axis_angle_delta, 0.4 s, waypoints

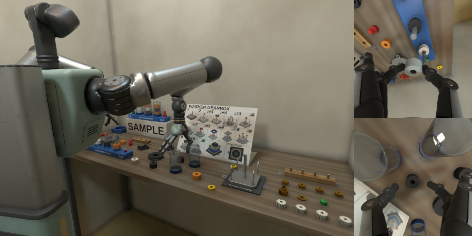R 433 -361 883, -14 -3 -99, -49 87 5, 61, tips 0 -41 145, 23 101 131, 0 38 147, -23 102 129. L 540 144 986, 26 19 -95, -68 73 -4, 32, tips 0 27 145, 23 -89 140, 0 -23 147, -23 -84 143. Base. Camera -549 -564 1291, 95 21 -22, 21 -98 -3

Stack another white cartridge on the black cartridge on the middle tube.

right position: 0.0 0.0 0.0; gripper: 6.1; thumb: 0.0 0.0 0.0; index: 0.0 0.3 -0.3; middle: 0.0 0.0 0.0; ring: 0.0 0.0 0.1
left position: -2.2 -2.8 -0.6; rotation: -0.30 0.10 0.95 1.5; gripper: 1.7; thumb: 0.0 -0.6 -0.1; index: 0.0 0.3 0.2; middle: 0.0 0.9 -0.2; ring: 0.0 -0.6 -0.4
base: 0.0 0.0 0.0
